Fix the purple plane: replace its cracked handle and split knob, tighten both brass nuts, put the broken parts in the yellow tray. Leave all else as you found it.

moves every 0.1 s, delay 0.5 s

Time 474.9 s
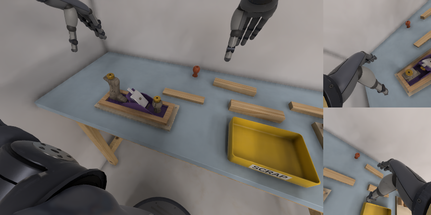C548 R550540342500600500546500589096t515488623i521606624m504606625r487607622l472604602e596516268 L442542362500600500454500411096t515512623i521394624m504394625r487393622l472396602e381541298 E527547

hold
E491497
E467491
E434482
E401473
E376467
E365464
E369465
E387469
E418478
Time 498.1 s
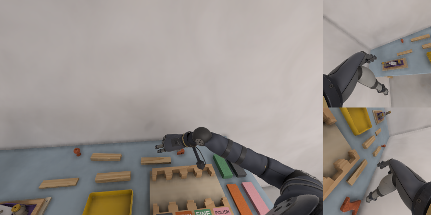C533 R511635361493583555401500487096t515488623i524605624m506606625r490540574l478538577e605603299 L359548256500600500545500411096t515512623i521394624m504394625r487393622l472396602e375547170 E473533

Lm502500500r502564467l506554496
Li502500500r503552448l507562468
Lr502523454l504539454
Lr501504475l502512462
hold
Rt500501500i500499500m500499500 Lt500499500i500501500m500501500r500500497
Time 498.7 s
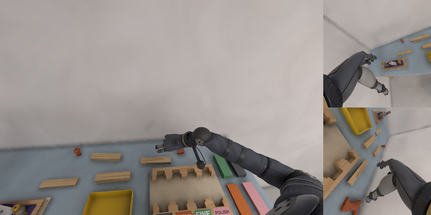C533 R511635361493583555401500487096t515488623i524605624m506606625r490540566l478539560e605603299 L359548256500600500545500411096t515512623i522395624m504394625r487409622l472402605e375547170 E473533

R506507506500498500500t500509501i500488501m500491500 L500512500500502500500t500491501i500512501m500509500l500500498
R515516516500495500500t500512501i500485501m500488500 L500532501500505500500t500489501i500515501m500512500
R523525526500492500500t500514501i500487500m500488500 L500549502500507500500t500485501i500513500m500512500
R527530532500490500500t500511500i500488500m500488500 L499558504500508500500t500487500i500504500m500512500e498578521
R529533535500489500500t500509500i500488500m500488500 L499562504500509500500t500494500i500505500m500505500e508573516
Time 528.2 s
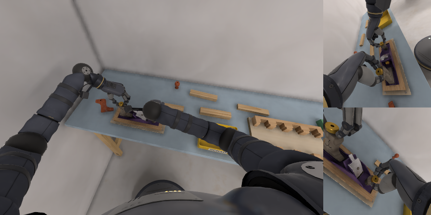C555 R490649343500600500506500600023t515528625i524566625m506566625r490540566l478539560e565617294 L448636353500600500400500492024t515473625i524434625m506434625r490460566l479461559e401596280 E491555

R500500500500460500500t501516496i499494498m500495498 L499500500500460500500t501483495i499504498m499504497r500500497l501500497
R500500500500450500500m500495498r500500497l501500497 L500500499500451500500t502485496i499506498
R500500500500448500500t500514496r500500497l501500497e539472516 L501499500500449500500i499508498m499507498r500500497
R500500500500449501500 L501499500500449500500r500500497l501500498
R500500500499450501500r500500497l500500498 L501499500501450500500l500500498
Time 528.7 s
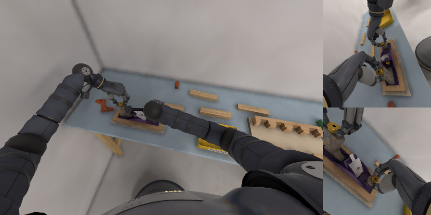C555 R490649343500600500500500600019t515529625i524563626m506563625r490540566l479539559e565617294 L448636353500600500401500486019t515473625i524438626m507438626r490460566l479461559e400597280 E491555

R500499500499452501500r500500497l500500498 L501500500501452500500r500500497l500500498e519521493
R500500500500454501500 L501500500500454500500t503486496l500500498
R500500500500456501500r500501497l500501498 L501499500500455500500m500505497r500499497l500499498
R500500500500456500500 L501500501500455500500
R500500500499454500500 L501500501500455500500
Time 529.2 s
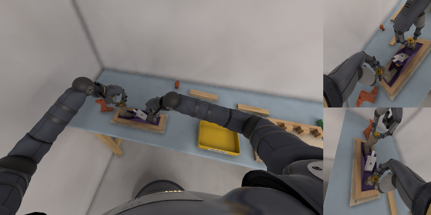C555 R490649343501600500421501561017t515531625i524563625m506563625r490540561l479539555e584605301 L447636353500600499450499413017t514470624i524438626m506439626r490460561l479461555e394603266 E491555

R500500500499451500500 L501499501499452501500r500499498l500499498
R500500500500449501500t500511497r500501499l500501499 L501499501499449501500t503488497i499505498m500504498r500499499l500499499
R500499499500463501500t500505499i500498499m500498499 L502499500499462501500t501495499i499502499m500502499e534499519
R500499499500484500500t500499500i500501500m500501500r500499500l500500501 Lt500501500i500499500m500499500r500501501l500501501
R500500499500513499500t500498500i500502500m500502500r500499501l500499501e512499498 L501499500499513501500t500502500i500498500m500498500l500501501
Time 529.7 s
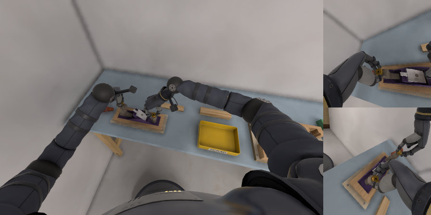C555 R490649343501600500402501482017t515531624i524563625m506563625r490541557l479540552e583593311 L447636353501600501532500405017t514471624i524438626m506439625r490459558l479460553e408614267 E491555

R500500499500538499500t500497500i500503500m500503500 L501500500499539500500t501503500i500497500m500497500
R501500499501549500500t500497500i500504500m500504500 L501500499500550500500t501503500i500495500m500496500
R500499500501550501500t500495500i500505500m500506500r500500502l500500502 L500499499500550500500t501505500i500493500m500494500r500500503l501501502
R499499499500549501500m500504500r500501504l500500503e527517478 L499500499500549500500t501503500r500501504l501502503
R499500499500549501500r500500505e514535469 L499501500500549500500t501501500l501501505
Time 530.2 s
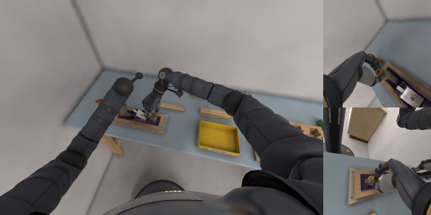C555 R490649343500600500428500431020t515529625i524564625m506564625r490541557l478541552e567590317 L448636353500600501579500438020t513472625i524437625m506437625r491459557l478459552e425616274 E491555

R499500500500550500500l501498503e503540466 L500501500499550500500m501498500r499499504
R500500501501551500500l501498503 L500500500499551499500r499499504l500500503
R500499501501551500500r500500502l501499503 L499499500500551499500
R500500501500552500500 L499500500500551499500r500500502l500500502
R500500501500553500500t500505500i500496500m500496500r500500503l500501502 L499500501500552499500t500495500i500504500m500504500
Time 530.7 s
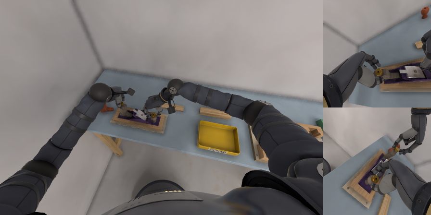C555 R490649343501600499401501512031t515524625i524570625m506570625r491541560l478540554e584595309 L447636353499600500502500400032t515477625i524430625m506431625r491460561l479461555e405613266 E491555

R500500500500554499500t500506500i500495500m500495500 L500500501500554499500t500494500i500505500r500500501
R500500500500551499500t500506500i500495500m500495500 L501499500500551499500i500505500m500505500
R500501499500532499500t500505500i499495500m500495500 L501498500500533499500t500495500i500505500m500505500
R500500499500512498500t500500499i499495500m500495500 Lt500500499i500505500
R501500499i500495500m500495500 Lt500500499i500505500m500505500
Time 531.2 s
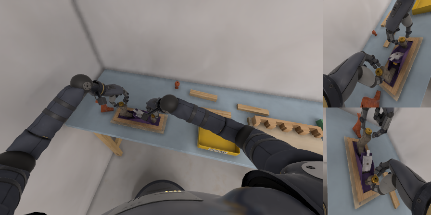C555 R490649343499600499452500587032t515523625i524570625m506570625r491540564l479539558e579613295 L447636353499600500420499439032t515477625i524429625m507429625r490460565l479461559e394601269 E491555

Rt500503500i500499500m500499500 Lt500499500i500501500m499500500
R501501499500500500500t501509499i500498499m500498499r499500499l500500499 Lt500492499i499501499m500501499r500500499l500500499
Rt501514497i499496498m500496497r500500497l500500497 Lt501487497i499503498m500502498r500500497l501500497
R500500500500488500500t501515496i499494498m500494497l501500497 L500500500500488500500t501484496i499505498m500505498
R500500501500466500500i499493498r500500497e534489510 L501501500500466501500t501486496i499506498r500500497
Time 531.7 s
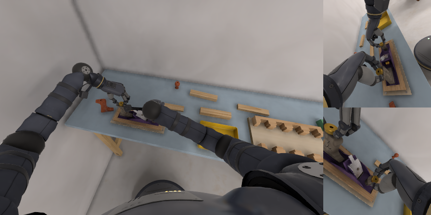C555 R490648343500600500508500600020t515528625i524563626m506563626r491540566l479539559e562621289 L448636353501600500400501494021t515472625i524437626m507436625r490460566l479461560e400595281 E491555

R500500500500451500500i499493498m500493498r500500497l501501498 L501500500500452501500r500500497l501499497
R501500500500447500500l500500498 L501500500500448500500
R500500500500448501500r500500497l500500498 L501500501500448499500t503488497m500506498r500500497e496517476
R500500500499448501500m499493497r500500497l500500498 L501500500500448499500r500499497l500500498
R500500500499448501500 L501500500500449500500
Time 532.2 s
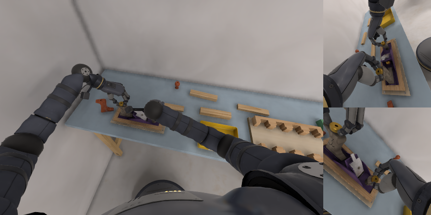C555 R490649343500600500495500600018t515530625i524563625m506563625r490540563l479539557e563620289 L448636353500600500402500480018t515470624i524437625m506437625r490460563l479461557e399596279 E491555

R500500500500450501500r500501497l500501498 L501500501500450500500r500499497l500500498
R501500500500452501500e496474524 L500500501500451500500
R501500500499452500500 L500500500500451500500
R500500500499451500500r499501499l500501499 L500500501500450501500i499505499r500499499l500499499
R500500500500449500500 L500500501499449501500
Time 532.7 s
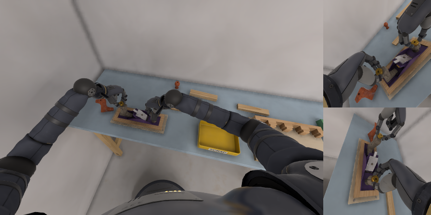C555 R490648343501600500415501553017t515530624i524563625m506563625r490540559l479540554e583608299 L447635353500600500459500409018t515470624i524437625m506437625r490459559l479460554e394603266 E491555

R500500500500448501500t501511497m500494498 L501500500499448501500t502489497i499504499m499504498
R500500500499462501500t500505499i499497499m500498499 L501500500499462501500t501495499i500502499m500502499
R500500500500484500500t500499500i500501500m500501500r501499500l500499501 L500500500499483501500t500501500i500499500m500499500r500501500l500501501
R500500499501513499500t500498500i500502500m500502500 L500500500499513500500t501502500i500498500m501498500
R500500499501539499500t500497500i500503500m500503500 L501500500499539500500t501503500i500496500m500497500e464496486
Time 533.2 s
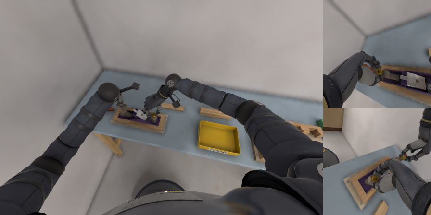C555 R490648343501600500406501465017t515530624i524563625m506563625r490541557l478541552e579596311 L448635353501600501548501412018t515471624i524438625m506438625r490458557l479459552e410613269 E491555

R501500500500551500500t500496500i500504500m500504500 L500501499499551501500t501503500i500495500m500496500
R500499500500553501500t500495500i500505500m500506500r500499502l501500502e536515477 L500501498499553500500t500504500i500495500m500495500r500501502l501500502
R498499499500552501500i500504500m500504500r499501505e522530468 L500501499499553500500r500501506l501500503
R499499499501552501500r499500505l501499505e507540462 L499500499500553499500i500497501r500500505l500501503
R500500500501553500500r500500503l500499504 L499500499500553499500m500499501r500500503
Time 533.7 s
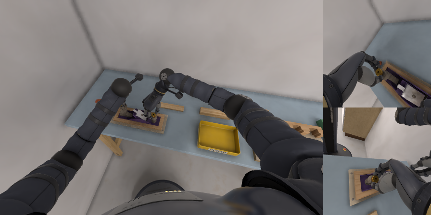C555 R490649343501600500419501442021t515528625i524565625m506565625r491541557l478541552e568593315 L448635353500600501569500427022t515473625i524437625m507436625r490459557l478460552e422615274 E491555

R500500501501553500500r500500502l500499504e489530471 L499499500500553499500r500500502l500500502
R499500501501552500500r500500502l500500502 L499500501500552499500r500500502l501500502
R499500501500552500500l500500502 L499500501500551499500t500499500
R500499501500552500500t500506500i500495500m500495500r500500503 L499500501500552499500t500494500i500507500m500506500r499500503l500500503
R500499500501553499500 L500500501499553499500
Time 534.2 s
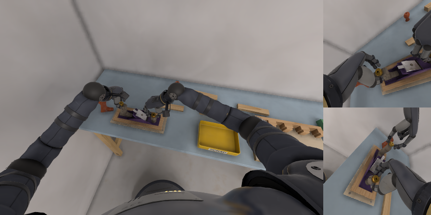C555 R490649343501600499406501535032t515523625i524570625m506570625r490541562l479540556e583606301 L448636353499600500478500402032t515477625i524430625m507430625r491460562l478461555e399608266 E491555

R500500499501546499500t500506500i500495500m500495500 L501499500500546499500t500494500i500507500m500506500r500500502l500500502
R499500499500526499500t500505500i500495500m500495500 L501498500500526499500t500495500i500507500m500506500
R500500500500508499500t500500499i500495500m500495500 L501499500500508500500t500500499i500507500m500506500
Ri500495500m500495500 Lt500498499i499503499m500502499
Rt501505499i499499499m500499499 Lt500492498i499504498m500503498r500500499l500500499
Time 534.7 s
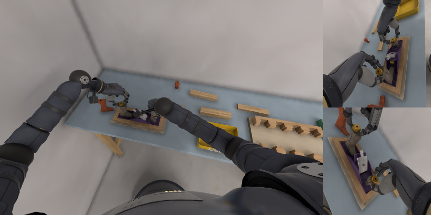C555 R490648343499600499476501597027t515526625i524568625m506568625r490540565l478539559e570621287 L447636353500600500407500462027t515475625i524433626m507433626r490460565l479461558e394597273 E491555

R499500499500491499500t501511498i499498499m500499499r500500499l501500499 L499500500500491500500t501485496i499505497m499504497r500500497l500500497
R499500499500471499500t501516497i499496498m500497498r500500497l501500497e530492509 L499500500500471500500t501484496i499506498m499505498l501500497
R500500500500454500500t501515496i499494498m500495498 L500500500500454501500i499507498r500500497
R501500500499448501500r500500497 L501499500500448500500i498508498m500506498r500500497l501499498e485514470
R501500500499447501500i499493498m500494497r500500497l501500498 L501500500500448500500m500507497l501500498e496521474
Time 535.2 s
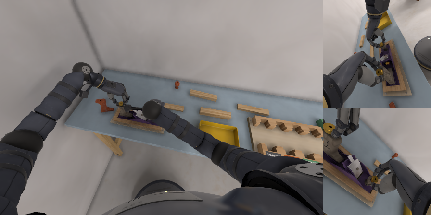C555 R490648343499600500509500600020t515527624i524562626m506562626r490541566l478539560e558624283 L448635353500600500400500494020t515473625i524439626m507438626r490460566l479461560e399594281 E491555

R500500501500447501500l501501498 L500500500500448500500r500500497l500500498
R500500500500448501500t500513496r500500497l500500498 L500500500500448500500r500500497l500500498
R500499500500448501500m500494498r500500497l500500498 L500500500500448500500
R500500500499448500500 L500500500500447500500r500499497l500499498
R500500500499447500500t499513496r500501497l500501498 L500500500500446500500
